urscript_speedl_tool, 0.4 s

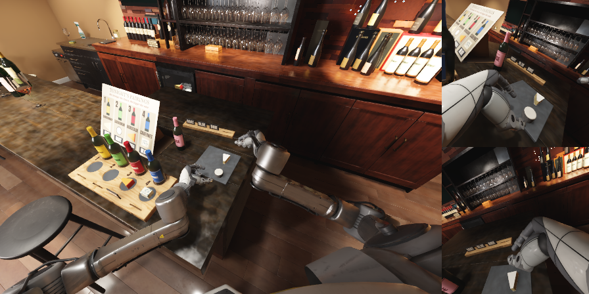R 79 463 521, -65 57 49, 61 1 80, 3, tips 16 36 134, 17 65 136, 7 47 80, -11 44 71. L -62 566 426, 69 55 47, 56 0 -83, 34, tips 13 -16 134, 16 -85 135, 7 -47 80, -11 -44 71. Base. Head -18 44. Camera 634, 0 69 72, 100 0 0

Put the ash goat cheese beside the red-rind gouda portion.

speedl(in_tool([0.001, 0.000, 0.002, 0.00, 0.00, 0.00]), a=5) # right
rq_move(246) # right
set_thumb([0.000, 0.000, 0.000]) # right
set_index([0.000, 0.000, 0.000]) # right
set_middle([0.000, 0.000, 0.000]) # right
set_ring([0.000, 0.000, 0.000]) # right
speedl(in_tool([-0.001, 0.000, 0.021, 0.00, 0.00, 0.00]), a=5) # left
rq_move(172) # left
set_thumb([0.000, 0.000, 0.000]) # left
set_index([0.000, 0.000, 0.000]) # left
set_middle([0.000, 0.000, 0.000]) # left
set_ring([0.000, 0.000, 0.000]) # left
set_base([0.000, 0.000, 0.000])
set_head([0.00, 0.00])
